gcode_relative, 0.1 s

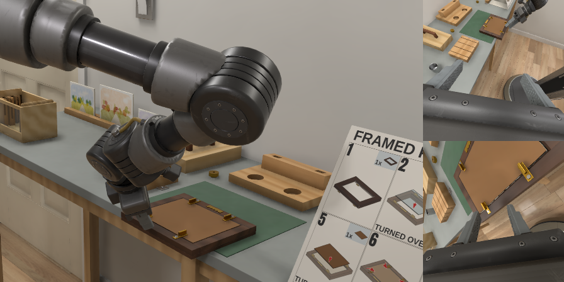R 363 -356 57, 64 9 -77, -60 -57 -56, 50. L 506 124 303, -7 -81 -58, -98 16 -9, 110. Camera -574 -896 525, 88 38 -29, 41 -91 4

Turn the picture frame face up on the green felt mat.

T1 G91 G1 X-2.5 Y-1.2 Z-1.2 A0.8 B-2.2 C-1.7 S50.5
